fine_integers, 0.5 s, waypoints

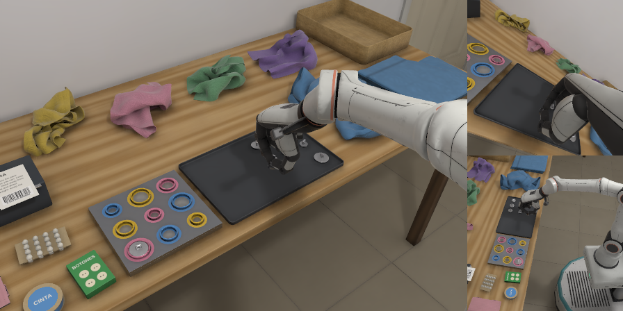R 572 -255 845, 0 0 -100, 95 -32 0, 0, tips 24 55 154, 26 77 156, 9 63 93, -14 59 82, -31 58 74. Camera 138 383 1529, 50 -57 -65, -74 -67 2
57225,-25478,84497,-25489,-18296,-30,0,2438,5481,15374,2622,7693,15638,889,6272,9251,-1436,5867,8173,-3076,5832,7409

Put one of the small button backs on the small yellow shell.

59537,-14432,84616,-25307,-18477,55,0,2452,5752,15251,2665,7420,15486,886,6293,9193,-1477,5957,8118,-3025,5830,7372
